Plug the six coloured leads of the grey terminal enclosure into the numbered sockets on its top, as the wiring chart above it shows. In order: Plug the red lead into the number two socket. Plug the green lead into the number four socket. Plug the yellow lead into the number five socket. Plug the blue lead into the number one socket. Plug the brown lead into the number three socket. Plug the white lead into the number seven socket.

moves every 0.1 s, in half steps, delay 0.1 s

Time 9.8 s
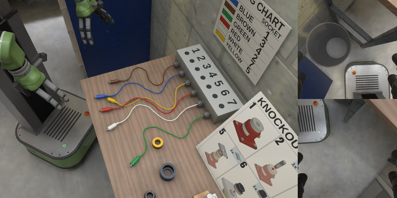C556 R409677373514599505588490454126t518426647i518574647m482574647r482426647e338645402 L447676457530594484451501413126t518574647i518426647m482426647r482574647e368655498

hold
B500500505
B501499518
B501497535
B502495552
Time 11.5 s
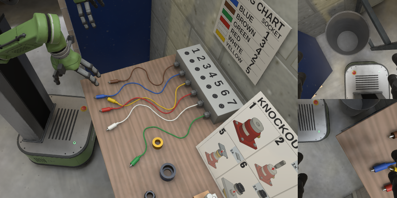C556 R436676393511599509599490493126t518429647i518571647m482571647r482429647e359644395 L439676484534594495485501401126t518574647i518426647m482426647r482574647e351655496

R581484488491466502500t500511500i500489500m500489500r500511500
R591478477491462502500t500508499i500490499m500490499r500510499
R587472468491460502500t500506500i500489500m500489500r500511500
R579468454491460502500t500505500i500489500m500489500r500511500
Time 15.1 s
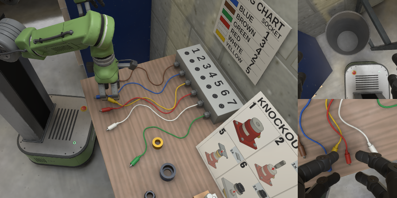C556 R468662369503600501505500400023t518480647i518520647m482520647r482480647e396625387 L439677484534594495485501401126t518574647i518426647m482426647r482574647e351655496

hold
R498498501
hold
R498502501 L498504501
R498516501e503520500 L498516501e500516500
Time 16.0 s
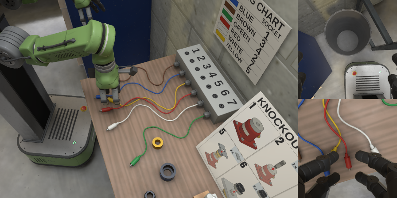C556 R468672369503600500504500400023t518480647i518520647m482520647r482480647e396635387 L439686484534594496485501401126t518574647i518426647m482426647r482574647e351663496

R498538501e503542500 L497538500e503546500
R498522501e503526500 L497522500e504532499
Le502512499
hold
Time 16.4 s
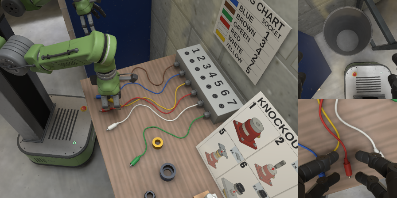C556 R468677369503600500504500400023t518480647i518520647m482520647r482480647e396641387 L439691484534594495485501401126t518574647i518426647m482426647r482574647e351670496

R497500500
hold
hold
R489510499500502500500
R480524497
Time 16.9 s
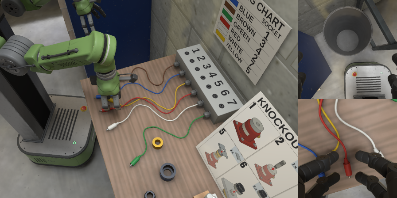C556 R468677368503600500504500400023t518480647i518520647m482520647r482480647e395641387 L439691484534594495485501401126t518574647i518426647m482426647r482574647e351670496

R478544497498504501500
R482556496
R489550499500502500500
R496532498
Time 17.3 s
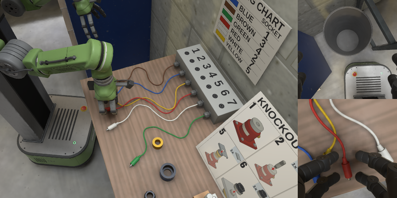C556 R464687368502600500502500400023t518480647i518520647m482520647r482480647e392648388 L439691484534594495485501401126t518574647i518426647m482426647r482574647e351670496

R499516498
R498510501
R498506501
hold
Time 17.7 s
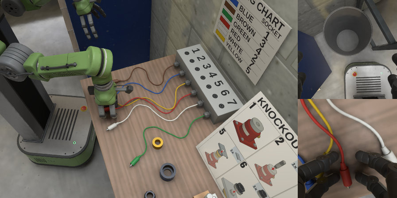C556 R464690368503600500502500400023t518480647i518520647m482520646r482481646e392650388 L439691484534594495485501401126t518574647i518426647m482426647r482574647e351670496

hold
Rt500502500i500498500m500499501r500501501
Rt500505500i500495500m500496500r500504500
Rt500505500i500495500
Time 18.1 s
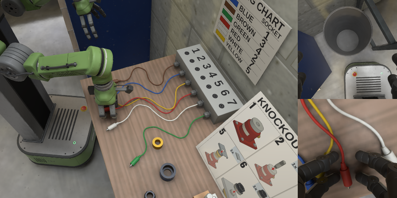C556 R464690368503600500502500400021t518482647i518519647m482520646r482481646e392650387 L439691484534594495485501401126t518574647i518426647m482426647r482574647e351670496

Rt500505500i500495500m500495500r500505500
Rt500505500i500495500m500495500r500504500
Rt500505500i500495500r500504500
Rt500505500i500495500m500495500r500504500
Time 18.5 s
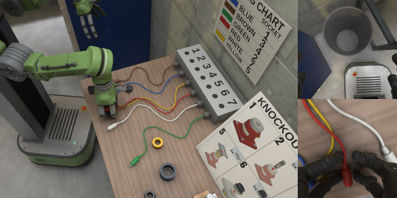C556 R464690368503600500502500400008t518488647i518513647m482516646r482485646e392650388 L439691484534594495485501401126t518574647i518426647m482426647r482574647e351670496

Rt500505500i500495500r500504500
Rt500505500i500495500m500498500r500504500
Rt500506500i500494500m500501500r500499500
Rt500507499i500493499r500499500
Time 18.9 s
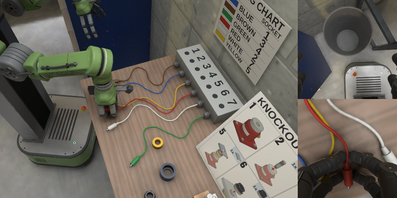C556 R464690368503600500502500400002t518492648i518510648m482515647r482486647e392650388 L439691484534594495485501401126t518574647i518426647m482426647r482574647e351670496

Rt500505498i500494498m500496499r500504499
Rt500510495i500487494m500488496r500511496
Rt500514492i500480490m500483493r500517493
Rt500515493i500478490m500482493r500518493
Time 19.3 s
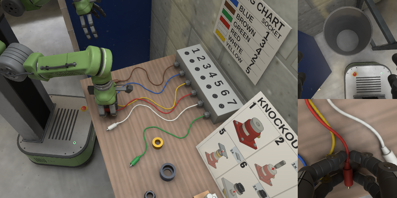C556 R464690368504600500502500400001t518493648i518510648m482514646r482488646e391650388 L439691484534594495485501401126t518574647i518426647m482426647r482574647e351670496

hold
Ri500479490r500517493
hold
R498502501
R498494501
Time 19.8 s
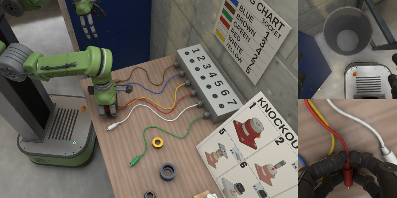C556 R464690368503600500502500400001t518493648i518510648m482513646r482488646e391650388 L439691484534594495485501401126t518574647i518426647m482426647r482574647e351670496

R500482503500500500500
R513464507500500490500
R527454512500500480500
R523466510501500482500
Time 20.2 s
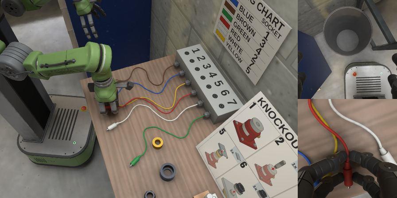C556 R467684369510600500502500400001t518493648i518510648m482513646r482488646e392649388 L439691484534594496485501401126t518574647i518426647m482426647r482574647e351670496

hold
hold
hold
hold
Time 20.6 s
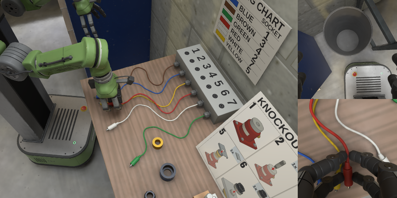C556 R469682369513599500502500400001t518493648i518510648m482513646r482488646e392649388 L439691484534594496485501401126t518574647i518426647m482426647r482574647e351670496

hold
hold
R496498501
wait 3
R502492503500502490500t500517491i500475487m500479490r500521490
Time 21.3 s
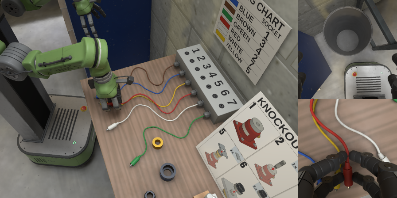C556 R469682369513599500502500400001t518493648i518510648m482513646r482488646e391649388 L439691484534594495485501401126t518574647i518426647m482426647r482574647e351670496

R509482508498502478500t500525485i500465478m500469482r500531482
R517468519500504467500t500528483i500461474m500465479r500535478
R526456528501504462500m500465479
R533454533499504460500
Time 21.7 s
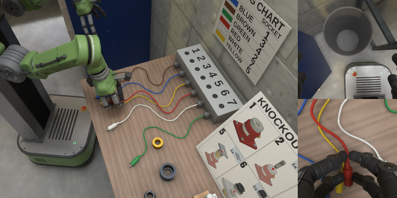C556 R472677372530595499499500400000t519494647i518510648m482513646r482489646e387655389 L439692484534594496485501401126t518574647i518426647m482426647r482574647e351670496

R535458536499504460500
R538462536499506460500
R539464538499506460500
R542464538500506457500
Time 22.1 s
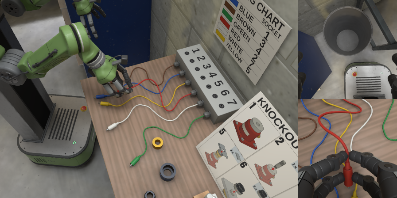C556 R481669379556583497495499400000t519494647i518510648m482513646r482489646e384662392 L439692484534594495485501401126t518574647i518426647m482426647r482574647e351670496

R542466538500504457500
R543470540498504458500t500527483
R546472540498506458500
R548474539498506458500i500461474
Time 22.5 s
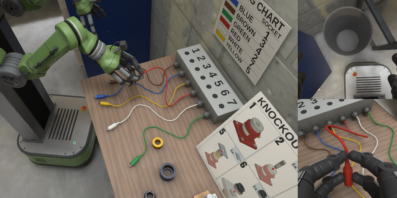C556 R491661387577563494492500400000t519494647i518509648m482513646r482489646e380668394 L439691484534594496485501401126t518574647i518426647m482426647r482574647e351670496

R548476539497506460500
R549478538495506458500
R551480536495506458500
R553482535495504458500
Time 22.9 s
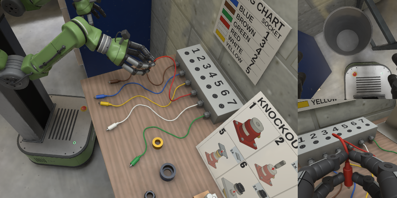C556 R500656394590542489488501401000t519494647i518509648m482513646r482489646e379672395 L439691484534594496485501401126t518574647i518426647m482426647r482574647e351670496

R555484536495504458500
R557488534494504456500
R557492534493504458500
R558496533493500458500
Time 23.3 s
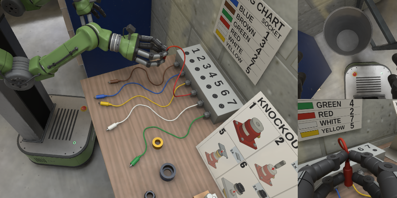C556 R514652402598510485484502401000t519494647i518509647m482513646r482489646e384676397 L439691484534594496485501401126t518574647i518426647m482426647r482574647e351670496

R558498533494496459500
R555504528496492462500
R550508525498488468500
R548514523498480478500
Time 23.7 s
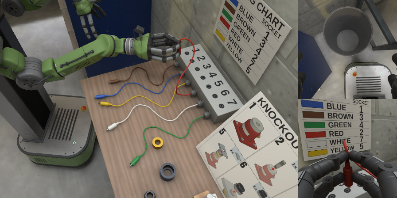C556 R526651409598482488488502401000t519494647i518509647m482513646r482489646e392679399 L439692484534594495485501401126t518574647i518426647m482426647r482574647e351670496

R549520520500470490500
R543530517501464502500
R536540510501464514500
R526540505499466518500
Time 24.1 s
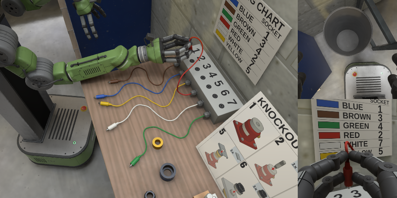C556 R536656414597477508509502400000t519494647i518509647m482513646r482489646e400678398 L439692484534594495485501401126t518574647i518426647m482426647r482574647e351670496

R517534502497468522500
R510528500496470524500
R503520498496476521500
R500512497497484515500
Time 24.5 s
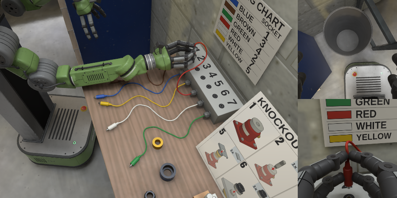C556 R540664416595493530530503405000t519494647i518509647m482513646r482489646e404675395 L439692484534594495485501401126t518574647i518426647m482426647r482574647e351670496

R499504498498492507500
hold
R498498501500498500500
hold
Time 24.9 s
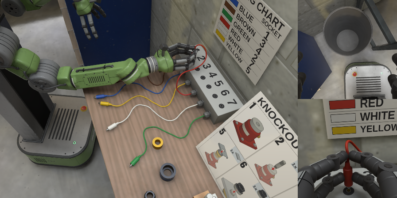C556 R540666415594498535535503406000t519494647i518509647m482513646r482489646e404675394 L439692484534594495485501401126t518574647i518426647m482426647r482574647e351670496

hold
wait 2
R497496500
R498494501
hold
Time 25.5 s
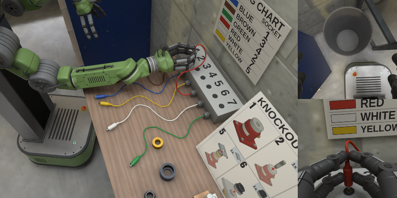C556 R540665416593498536536503407000t519494647i518509647m482513646r482489646e405674394 L439692484534594495485501401126t518574647i518426647m482426647r482574647e351670496

hold
hold
R499504498
R499508498
R499510498
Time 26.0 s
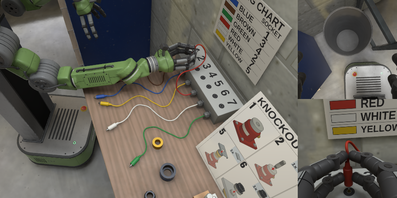C556 R540666416593498536536503407000t519494647i518509647m482513646r482489646e405674394 L439692484534594495485501401126t518574647i518426647m482426647r482574647e351670496

R500510500
R498512501
R497516500
R497526500
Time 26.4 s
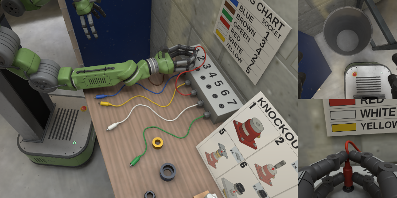C556 R540667416593497535536503407000t519494647i518509647m482513646r482489646e405675394 L439691484534594495485501401126t518574647i518426647m482426647r482574647e351670496

R497536500
R497540500
R497546500
R499544498
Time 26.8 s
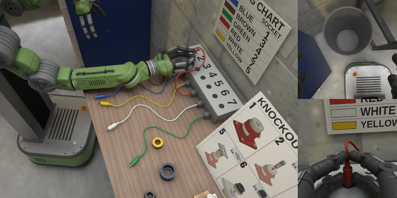C556 R540670416593495535536503407000t519494647i518509647m482513646r482489646e405675394 L439691484534594495485501401126t518574647i518426647m482426647r482574647e351670496

hold
hold
R497522500
R497508500
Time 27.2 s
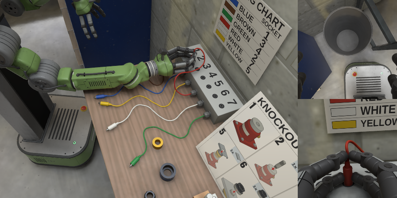C556 R540670416593496535536503407000t519494647i518509647m482513646r482489646e405675394 L439691484534594495485501401126t518574647i518426647m482426647r482574647e351670496

R499498498
R497492500
R497492500
hold
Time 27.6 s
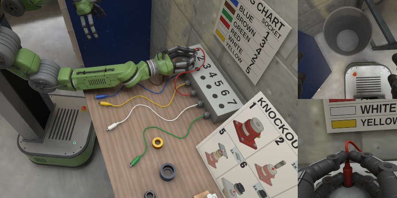C556 R540669416593498536536504407000t519494647i518509647m482513646r482489646e404675394 L439692484534594495485501401126t518574647i518426647m482426647r482574647e351670496

L497498500
hold
Rr500534479
Rt500518489i500472483m500474486r500526486
R497496500t500500496i500493494m500492496r500507496
R497498500t500488499i500509499m500506500r500493500
Rt500487500i500512500m500508501r500492500
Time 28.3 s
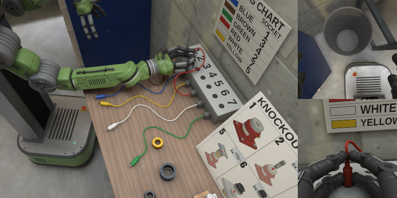C556 R540669415593498536536503407001t518491646i518509646m482513646r482487646e404675394 L439691484534594495485501401126t518574647i518426647m482426647r482574647e351670496

R494500499t500488501i500513501m500508501r500492501
R493502498t500495501i500506501m500504501r500495501
R486502495t500499500i500501500r500499500
R477498493498500501500t500501500
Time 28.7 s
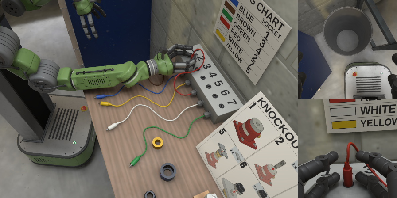C556 R539669415593498536536503407026t519479647i518521647m482520647r482479647e403675394 L439691484534594495485501401126t518574647i518426647m482426647r482574647e351670496

R457494483496496508500m500499500
R438486472493494518500
R427482458488490527500
R423480446484490532500
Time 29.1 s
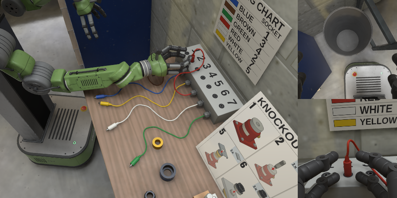C556 R530668411592507538538503408024t518480646i518520646m482520647r482480646e395677392 L439692484534594495485501401126t518574647i518426647m482426647r482574647e351670496

R424482435483488536500
R431486427483488536500
R440488420481486535500
R448492416481486535500
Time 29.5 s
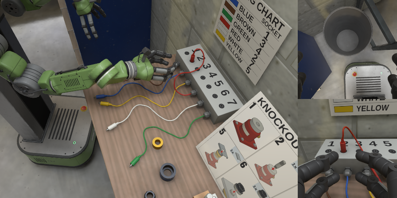C556 R515665397584534543545502411024t518480646i518520646m482520647r482480646e394674387 L439691484534594495485501401126t518574647i518426647m482426647r482574647e351670496

R453494410480486536500
R457498409478486534500
R462500408478486534500
R466504407477486533500
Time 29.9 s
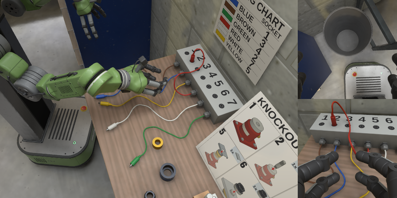C556 R505666379569558543552501415024t518480646i518520646m482520647r482480646e402667378 L439691484534594495485501401126t518574647i518426647m482426647r482574647e351670496

R472506405476486534500
R475510406476486534500
R475512406474486532500e546448455
R476516407475488530500e543454457
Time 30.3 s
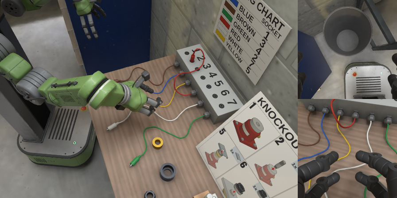C556 R499668359549579538560501420024t519480646i518520646m482520647r482480646e412656368 L439691484534594495485501401126t518574647i518426647m482426647r482574647e351670496

R479518407473488531500
R482522408472488529500
R483526409472486529500
R482530415472488529500e533458474
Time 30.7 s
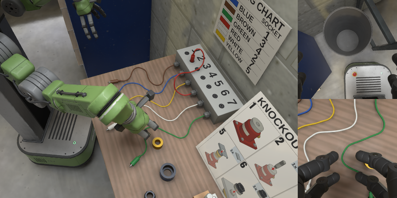C556 R494673339528593526567500426024t518480646i518520646m482520647r482480646e420646360 L439691484534594496485501401126t518574647i518426647m482426647r482574647e351670496

R485530431471488528500e532468486
R488528449471488525500e529482498
R491522469475488520500
R495514486481492515500
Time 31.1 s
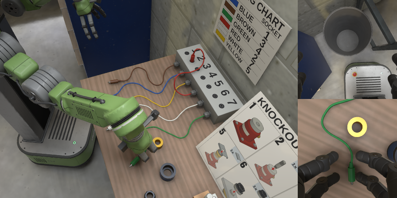C556 R491680324507599509574501432024t519480646i518520646m482520647r482480646e425642358 L439692484534594496485501401126t518574647i518426647m482426647r482574647e351670496

R498508497489496509500
hold
hold
hold
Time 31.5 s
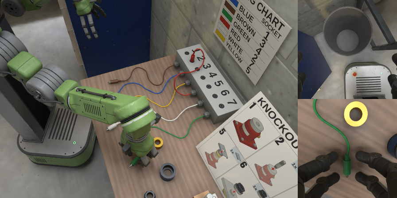C556 R491682323502600503575500434024t519480646i518520646m482520647r482480646e426642359 L439691484534594496485501401126t518574647i518426647m482426647r482574647e351670496

hold
R498498504
hold
R498498504
hold
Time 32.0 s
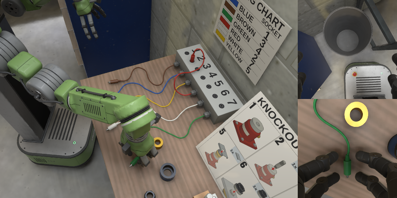C556 R491682323502600503575500434024t518480646i518520646m482520647r482480646e426642359 L439691484534594496485501401126t518574647i518426647m482426647r482574647e351670496

hold
hold
R500518503499502498500
R500538503499506498500
R497538502
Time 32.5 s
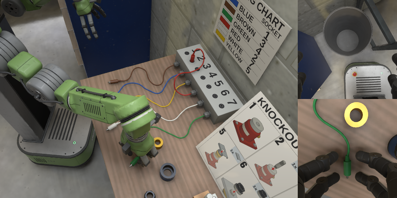C556 R491684323502600502575500433024t518480646i518520646m482520647r482480646e426644360 L439691484534594496485501401126t518574647i518426647m482426647r482574647e351670496

R498524501
R498514501
R498508501
hold
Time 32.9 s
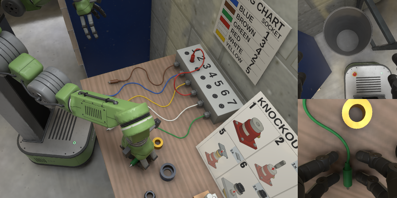C556 R491690323502600502574500432024t519480646i518520646m482520647r482480646e425646360 L439691484534594496485501401126t518574647i518426647m482426647r482574647e351670496

R497502502
Rm500501500
hold
Rt500502500i500498500m500497500r500502500
Rt500505500i500495500m500496500r500504500
Rm500495500
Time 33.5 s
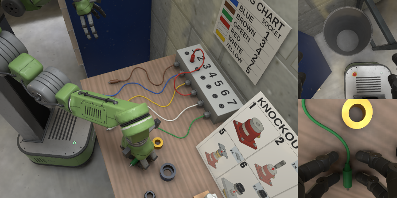C556 R491690323503600502574499432022t519481646i518519646m482519646r482481646e425646360 L439691484534594496485501401126t518574647i518426647m482426647r482574647e351670496

Rt500505500i500495500m500495500r500504500
Rt500504500i500495500m500495500r500504500
Rt500504500i500495500m500495500
Rt500504500i500495500m500495500r500504500
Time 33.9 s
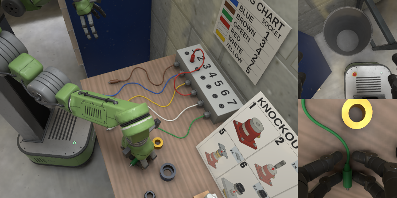C556 R491690323503600502574499432010t519487646i518513647m482514646r482485646e425646360 L439691484534594496485501401126t518574647i518426647m482426647r482574647e351670496

Rt500504500i500495500m500501500r500499500
Rt500504500i500495500m500501500r500499500
Rt500504500i500495500
Rt500505500i500494499
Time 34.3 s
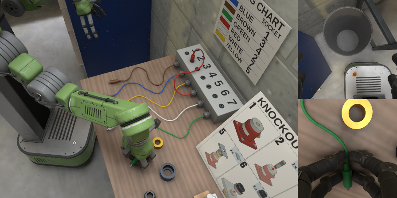C556 R491690323503600502574499432001t519492647i518509647m482514646r482485646e425646360 L439691484534594496485501401126t518574647i518426647m482426647r482574647e351670496

Rt500505499i500493499
Rt500506499i500495499
Rt500506497i500491496m500494498r500506498
Rt500511495i500485493m500487495r500512496
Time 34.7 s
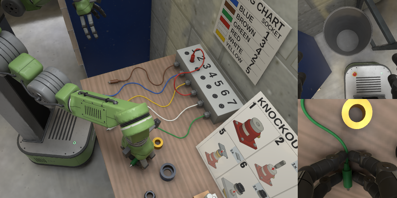C556 R491689323503600502574499432000t518493648i518508648m482514647r482485646e425646360 L439691484534594496485501401126t518574647i518426647m482426647r482574647e351670496

Rt500514492i500479489m500482492r500517493
Rt500514493
Rm500484493
hold
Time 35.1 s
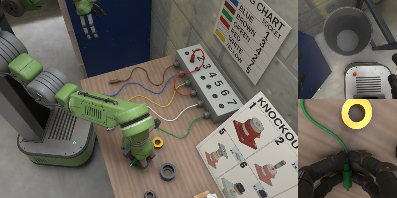C556 R491690323503600502573499432000t518493647i518508648m482512646r482486646e425646360 L439691484534594496485501401126t518574647i518426647m482426647r482574647e351670496

R497500502
R497496502
R497486502
R501474504
R516462508507500492500
